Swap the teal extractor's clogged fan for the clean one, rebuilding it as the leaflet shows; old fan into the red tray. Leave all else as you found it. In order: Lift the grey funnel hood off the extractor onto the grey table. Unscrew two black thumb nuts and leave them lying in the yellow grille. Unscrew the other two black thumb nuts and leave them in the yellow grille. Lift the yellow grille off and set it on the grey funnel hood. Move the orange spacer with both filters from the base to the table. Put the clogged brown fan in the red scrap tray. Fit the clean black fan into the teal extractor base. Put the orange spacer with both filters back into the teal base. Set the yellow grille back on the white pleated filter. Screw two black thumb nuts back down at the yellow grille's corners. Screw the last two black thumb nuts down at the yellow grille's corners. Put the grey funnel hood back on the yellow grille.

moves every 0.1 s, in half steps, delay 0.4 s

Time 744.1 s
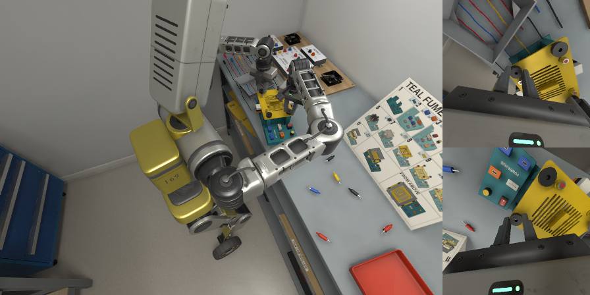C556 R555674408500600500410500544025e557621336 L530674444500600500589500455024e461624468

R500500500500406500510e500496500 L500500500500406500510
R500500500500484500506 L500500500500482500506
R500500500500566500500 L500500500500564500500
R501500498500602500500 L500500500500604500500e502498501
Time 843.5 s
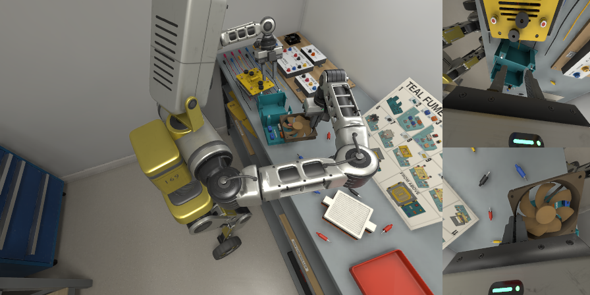C556 R574666375500600501400500497003e565615303 L538663451508593465594504533031e462625467

R535502400500494500500 L486500515506466508500e480488505
R535504400499494502500 L486502515506464508500
R537504400499494502500 L486502515506464510500
R537502400500494500500 L486500515508464510500
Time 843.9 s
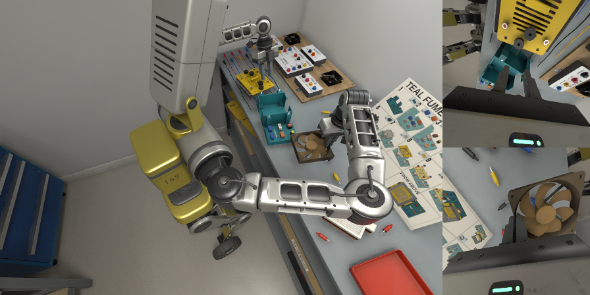C556 R582667353499600501400499492003e563616283 L535663454511596474582507557030e458624469

R535502400498494499500 L486500515508464508500
R535504400498494501500 L486502515506466508500
R535504400499494502500 L486502515506466508500
R535502400500494500500 L486500515508464508500
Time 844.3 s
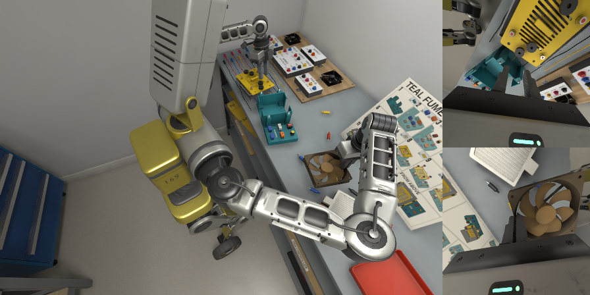C556 R590668330499600501401499487003e556619267 L532663458510598482562508578030e455622470

R536502398500494500500 L484500514508464508500
R538504398500494500500 L484500514506466510500
R537504400500494500500 L484500514506466510500
R535502400498494501500 L484500514508464508500e494486500
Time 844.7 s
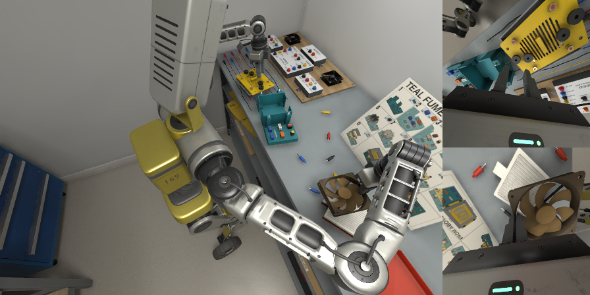C556 R598669308498600500402498483003e549621255 L529664461508599490538506592030e453622470

R535502400498494501500e487498488 L484502512508464508500
R535502400500492500500e491494494 L486500513506468508500
R537502400500492500500e496494499 L492500508503480505500
R537504400498494499500
